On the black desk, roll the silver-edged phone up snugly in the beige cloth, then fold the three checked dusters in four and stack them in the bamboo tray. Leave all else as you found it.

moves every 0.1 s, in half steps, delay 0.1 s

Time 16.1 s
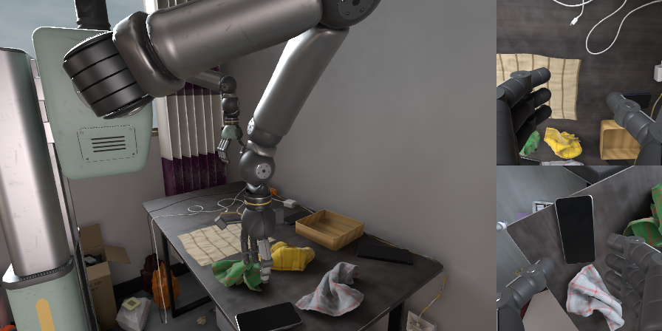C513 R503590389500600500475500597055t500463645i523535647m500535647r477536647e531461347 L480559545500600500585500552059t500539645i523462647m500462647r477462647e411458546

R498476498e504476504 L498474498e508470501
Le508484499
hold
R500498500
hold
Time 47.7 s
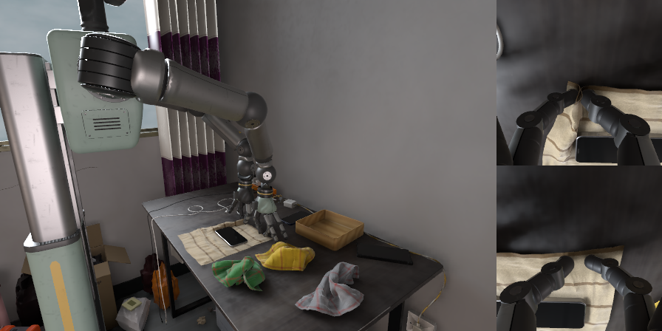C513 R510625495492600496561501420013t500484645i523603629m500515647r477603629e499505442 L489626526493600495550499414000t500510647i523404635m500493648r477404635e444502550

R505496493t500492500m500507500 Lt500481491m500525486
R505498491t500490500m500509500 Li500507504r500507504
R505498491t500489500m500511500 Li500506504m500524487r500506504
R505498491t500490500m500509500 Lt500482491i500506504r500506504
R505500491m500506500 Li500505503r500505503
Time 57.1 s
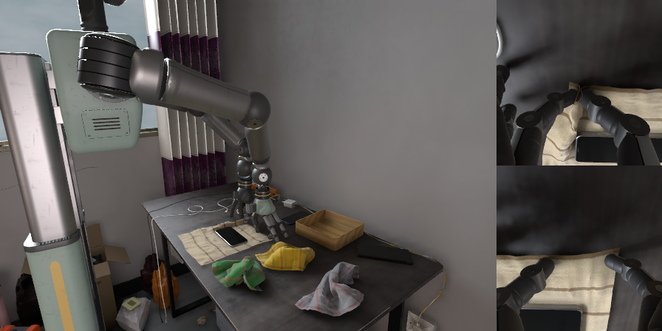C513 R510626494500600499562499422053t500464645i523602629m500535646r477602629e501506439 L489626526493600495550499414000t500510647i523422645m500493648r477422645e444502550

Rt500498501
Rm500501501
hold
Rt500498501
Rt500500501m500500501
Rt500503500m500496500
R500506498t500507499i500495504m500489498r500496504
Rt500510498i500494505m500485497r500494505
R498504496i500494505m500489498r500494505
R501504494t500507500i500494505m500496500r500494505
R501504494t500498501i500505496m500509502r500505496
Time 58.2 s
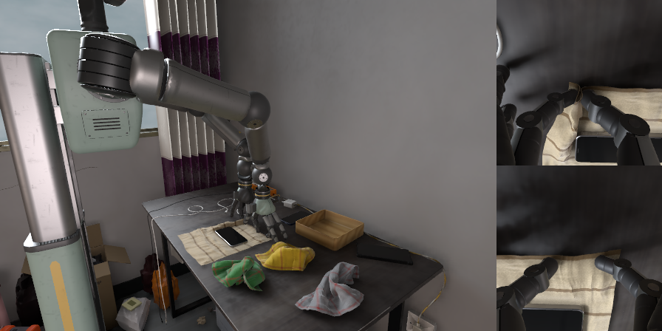C513 R510626495500600499562500422035t500469644i523597634m500522644r477597634e501506439 L489626526493600495550499414000t500510647i523422645m500493648r477422645e444502550

Rt500497501
R501506494t500496501
Rm500506501
Rt500497501m500506501
Rt500496502m500507502
Rt500498502m500505502
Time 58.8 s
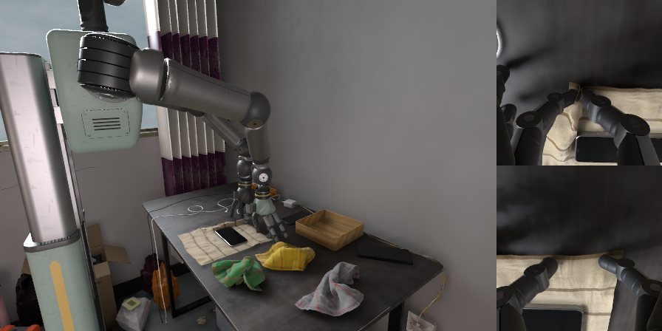C513 R510626495500600500562500422044t500467645i523602630m500529646r477602630e501506439 L489625526493600495550499414000t500510647i523422645m500493648r477422645e444502550

Rm500505502
hold
Rm500505501
R501506494t500500501m500502501
Rt500501500m500501501
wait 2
R498506496t500502499
Rt500503499m500501500
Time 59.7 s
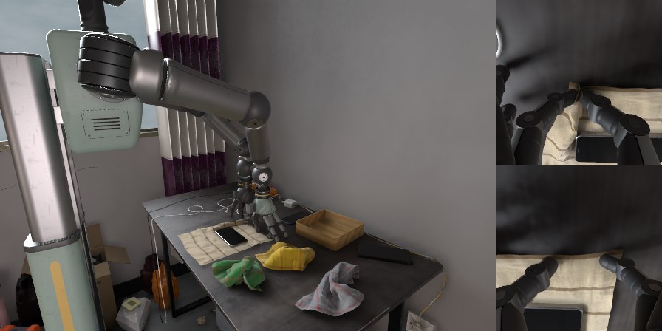C513 R510626495500600499562499422044t500468645i523602630m500530647r477602630e501505439 L489625526493600495550499414000t500510647i523422645m500493648r477422645e444502550

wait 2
Rt500502500
Rt500503500m500496500
R500500496t500501500m500499500 L498494500496500498500
R500496496t500496500m500505500 L498488502491500495500
R498494498t500492500m500510500 L500484502487498492500
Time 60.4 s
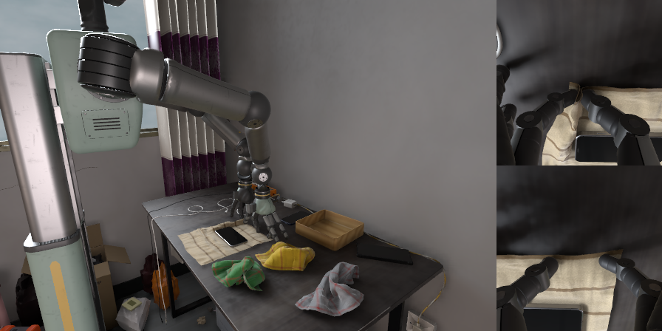C513 R510626495500600499562499422043t500468645i523602630m500528646r477602630e501505439 L489625526494600493550497414000t500510647i523422645m500493648r477422645e442501553

R496492502t500491500m500510500 L498484500487498492500
R494494503502498500500t500494500 L498484500489500493500
R492498503502496500500 L498486500489500493500
R492502503 L498490498489498493500
R492502503 L498496500489498493500
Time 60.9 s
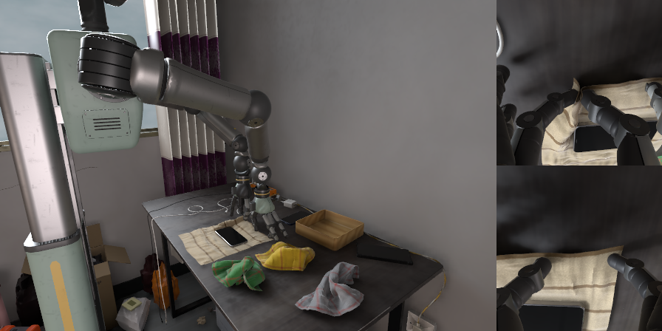C513 R509625495500600500563499423061t500460645i523602630m500539646r477602630e501505439 L489621526501598482550484415000t500510647i523422645m500493648r477422645e435500560

R496502502
R498502500 L498498498496500500500
R498502498 L500496498498500500500
R498504498
hold
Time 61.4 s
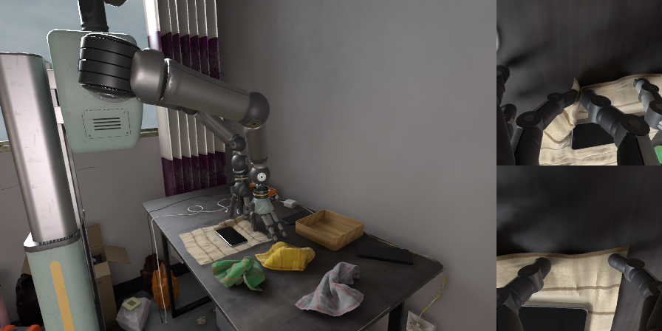C513 R509626496500600499563499423061t500460645i523602630m500539646r477602630e500505440 L489621526504597477551478416000t500510647i523422645m500493648r477422645e433500562

R498506498t500499500
L500500498
hold
Rm500500501
hold
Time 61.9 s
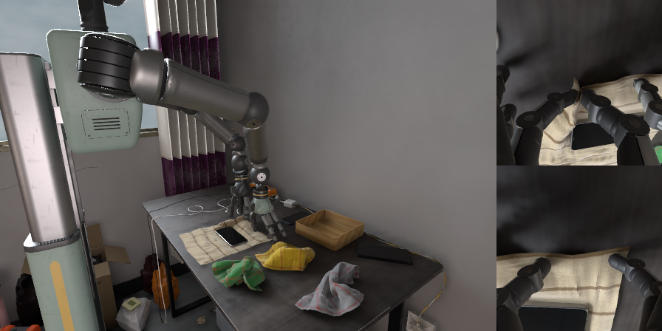C513 R509626496501600499563499423062t500460645i523602630m500539646r477602630e500506440 L489621526504597477551478416000t500510647i523422645m500493648r477422645e433500562

hold
Rt500498500
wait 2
R498504498t500501501m500499501
Rt500503500m500495500
R496506500t500508500i500498502m500488499r500498502
Rt500513498i500495505m500480496r500494505
R496504498t500515498i500492506m500479496r500492506
R498504496t500515498i500493506m500484497r500493506
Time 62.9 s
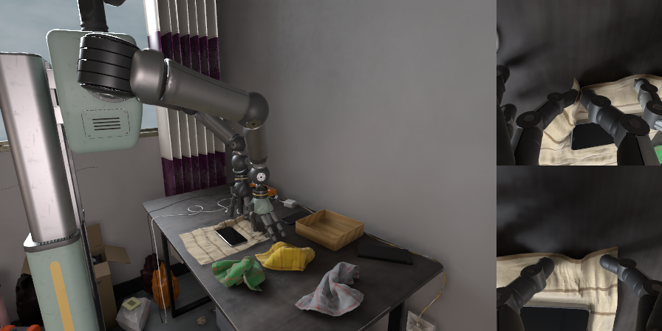C513 R508626497500600500564500423038t500467644i523597634m500522644r477597634e500506440 L489621526504597477551478417000t500510647i523422645m500493648r477422645e433500562

R498504496i500495504m500493499r500495504
R500504496t500506499i500499501m500500501r500499501
R500504496t500499501i500505496m500509503r500505496
Rt500495502i500507494m500514504r500509493
R501504494t500494502i500507494m500513503r500506495
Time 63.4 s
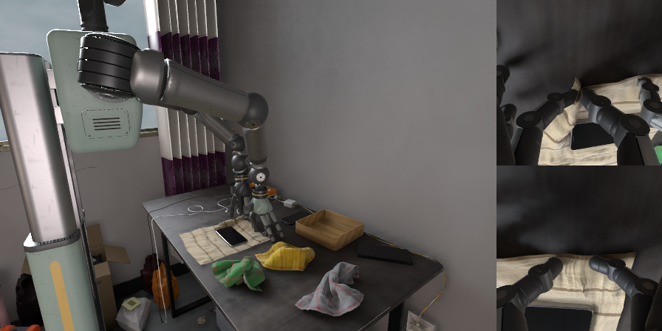C513 R508626498500600500564500423032t500472644i523597634m500522645r477598633e500506441 L489621526504597477550478416000t500510647i523422645m500493648r477422645e433500562

Rt500494502i500505495m500510502r500505496
Rt500494501m500509501r500503497
Rt500493501i500502498m500509501 L498498500
R498498498500500500500t500494501m500507501
Rt500491501m500511501
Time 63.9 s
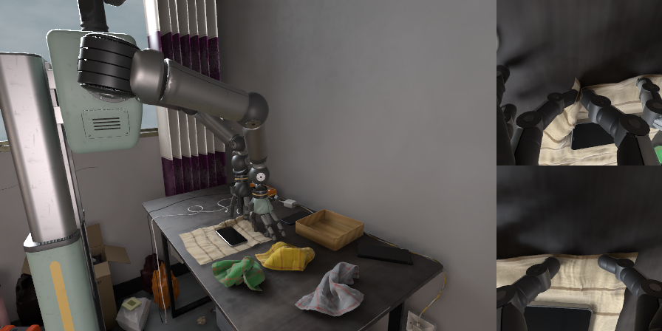C513 R508626497500600500564500423045t500468645i523602629m500531646r477602629e500506440 L489621526504597477551478416000t500510647i523422645m500493648r477422645e433500562

R500498496498500498500t500490500m500513501
R501496494t500489500m500516501
R501494494t500489500m500514500
R501496492t500495500m500504500
R501498492502500502500t500500499m500496500
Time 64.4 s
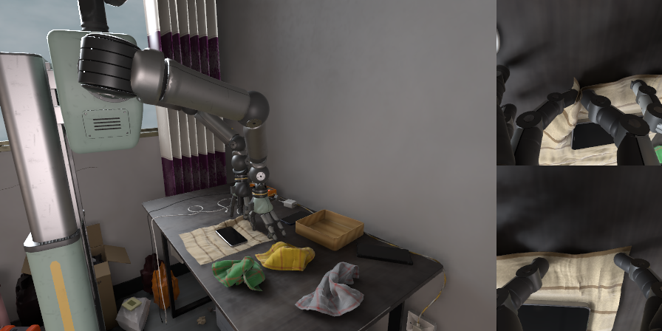C513 R508625497501600499564499423074t500456645i523603629m500547647r477603629e500505440 L489621526504597477551478417000t500510647i523422645m500493648r477422645e433500562

R503500492t500502500m500493500
R503500494t500502500
R500502496
R498502498t500504500i500499501m500495499r500499501
R498504498t500509499i500497503m500488498r500495504
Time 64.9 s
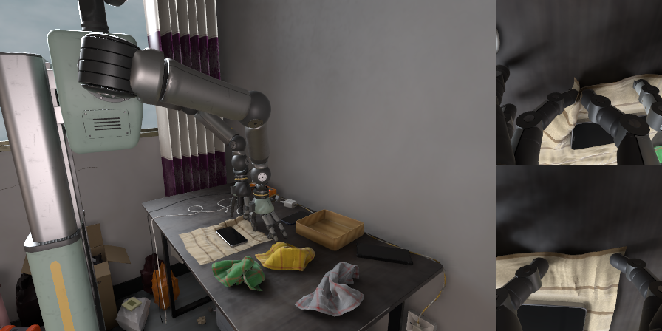C513 R509626496500600500563500423065t500458645i523602629m500540647r477603629e501505439 L489621526504597477551478416000t500510647i523422645m500493648r477422645e433500562

R498506498t500512499i500494505m500484498r500494505
Rt500499500i500501499m500502501r500501499
R498506496t500496501m500509502
Rt500494501i500504497m500514502
Rt500495500m500514501
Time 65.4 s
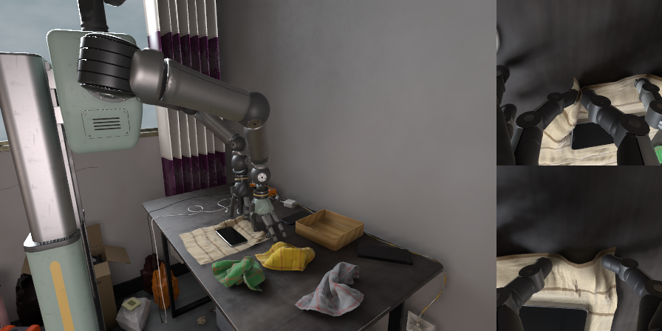C513 R509626496500600500564500423056t500460645i523602629m500534646r477602630e501506440 L489621526504597477551478416000t500510647i523422645m500493648r477422645e433500562

Rt500495500m500513501
Rm500511501
Rm500509501
Rm500508502
Rt500499500
hold
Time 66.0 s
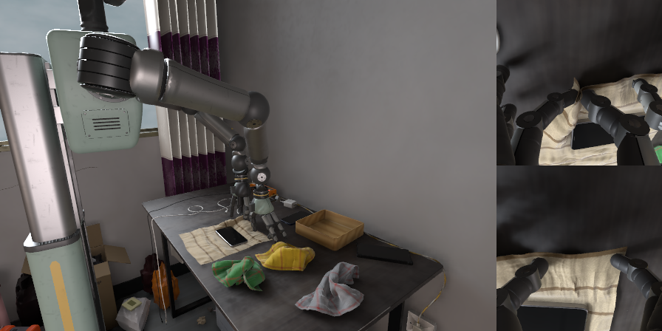C513 R509626496500600500564500423067t500457645i523603629m500542646r477602629e501506440 L489621526504597477551478416000t500510647i523422645m500493648r477422645e433500562

Rm500506501
Rt500501500m500505501
hold
Rt500502500m500504501
R501506492
hold
R503506492t500502500m500503502
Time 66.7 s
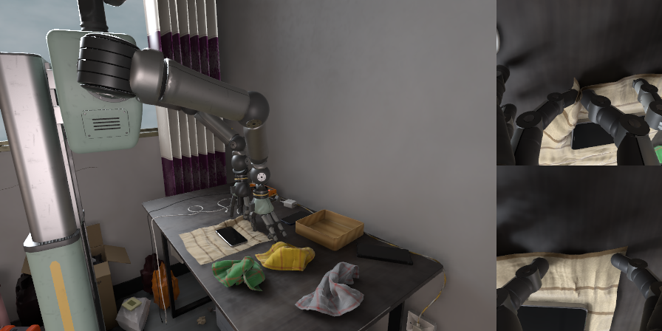C513 R509626496501600499564499423066t500458645i523603629m500542646r477602629e501505440 L489621526504597477551478416000t500510647i523422645m500493648r477422645e433500562

R503506490
R503506490
R503506490m500504501
Rt500499500m500505501
hold
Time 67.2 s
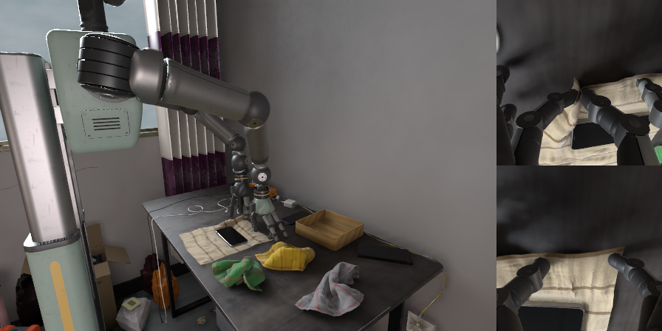C513 R510626495501600499564499423063t500458645i523603629m500539647r477602629e501505439 L489621526504597477551478416000t500510647i523422645m500493648r477422645e433500562

Rm500506501
hold
Rm500506500
hold
Rm500507500
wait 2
R499504494500500500500
R499506494t500503500m500498501
R501506494500500500500m500495500
Rt500508499i500497503m500487498r500496503
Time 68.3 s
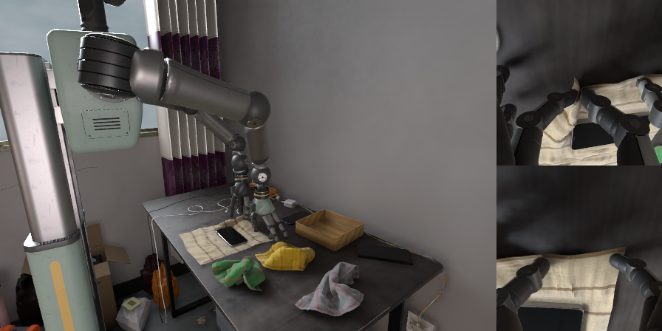C513 R510626495501600499563499423063t500459645i523603629m500539646r477602629e501505439 L489621526504597477551478416000t500510647i523422645m500493648r477422645e433500562

Rt500514498i500494505m500480496r500494505
Rt500516498i500492506m500480496r500494505
Rt500517498i500493505m500484497r500494505
Rt500517497i500494505m500489498r500494505
R501506492t500502501i500508494m500511504r500507495
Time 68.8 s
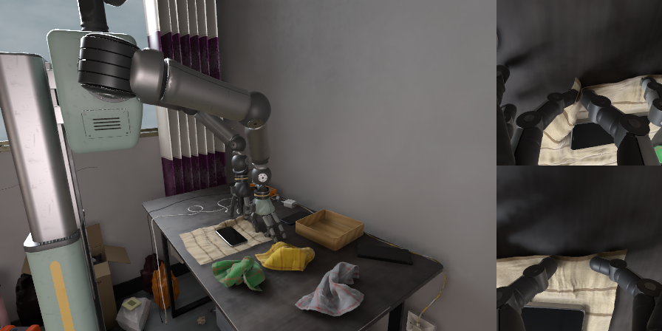C513 R509626495500600500564500423028t500470644i523594636m500515642r477594636e501505439 L489621526504597477550478417000t500510647i523422645m500493648r477422645e433500562

R498498498500500500500 L498498498
Rt500497502i500506495
Rt500498501i500503497
Rm500506501
Ri500502498m500506501
Rt500498500i500503497m500507501
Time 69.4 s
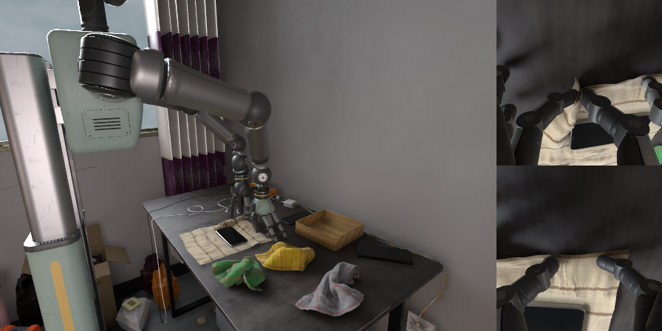C513 R509626495500600500564500423041t500469645i523600632m500528646r477601631e501505439 L489621526504597477551478416000t500510647i523422645m500493648r477422645e433500562

R500494498t500494500m500510501 L498494498502500496500
R500488496t500489500m500515501 L496490498505500494500
R500480496t500491500m500511500 L492488497509500491500m500524487
R500474496t500495500m500503500 L491486495511500489500
R500470496t500499500m500498500 L489484495514498485500
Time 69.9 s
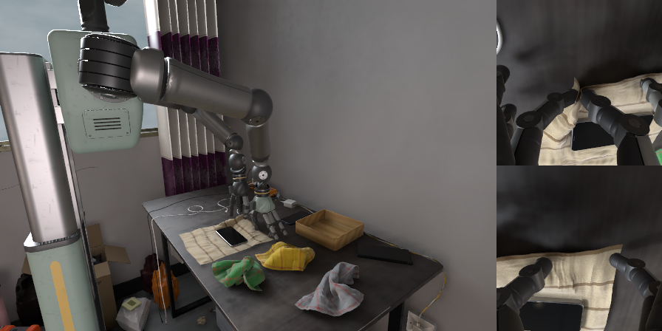C513 R510622495500600500564500423063t500460645i523600631m500541647r477601631e503503438 L488619525510598483549480415000t500510647i523422645m500493648r477422645e431498564

R505466494500504500500m500497500 L489482495516498486500
R505466493500512500500 L489484495513500487500
R507466493500518500500 L489486493511500491500
R509466493500522500500 L487486492509500493500
R509470491500522500500 L489486495509498493500
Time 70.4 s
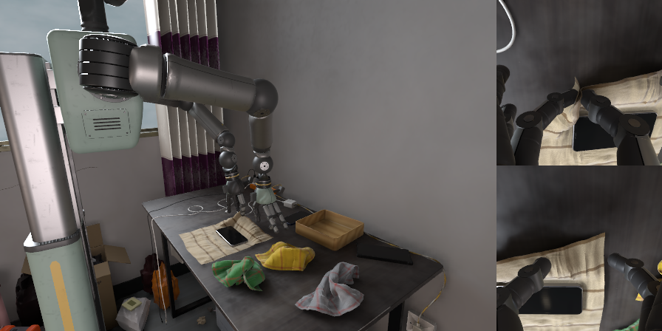C513 R512614494500600500554500416061t500460645i523600631m500539647r477601631e506497434 L485615524520598494548485414000t500509647i523422645m500493648r477422645e428496567

R509468489500522500500 L487488494511498493500
R511470489500520500500 L487490492509500493500
R511472489500520500500 L489492493509500493500
R509478489500516500500 L491494495507500495500
R507482493500512500500 L491494495504500496500
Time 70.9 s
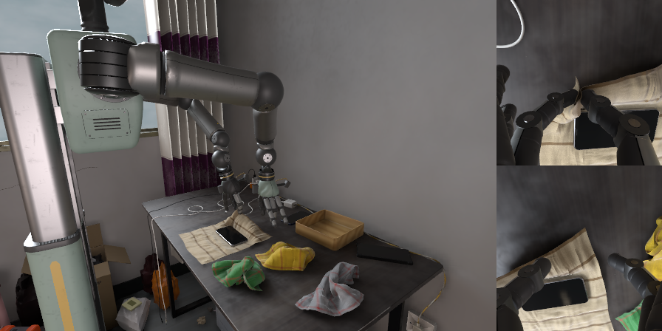C513 R515606492500600500537500407061t500460645i523600631m500539647r477601631e509494429 L483613523526596502548489413000t500509647i523422645m500493648r477422645e428495567

R505488494500508500500 L493496495504500496500
L496498498
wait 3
R498498498
Rt500494502i500499501m500506501r500498502
Rt500482503i500491506m500518502r500488508
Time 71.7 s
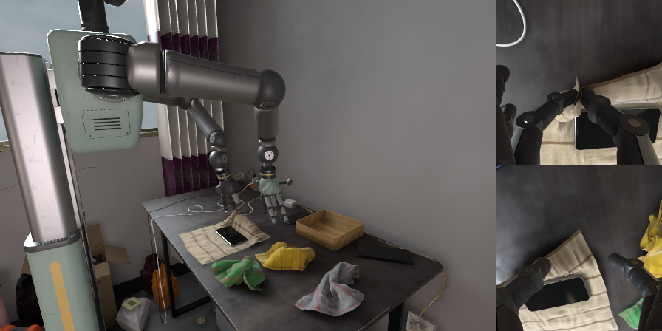C513 R516605491500600500534500406061t500460645i523600631m500539647r477601631e510493429 L482613523528596504548490413000t500509647i523422645m500493648r477422645e428495567

Rt500472502i500481512m500524502r500483512
Rt500470499i500477513m500524500r500478513
Rt500478497i500483509m500520498r500486507
Rr500494502
Rm500507498r500501498
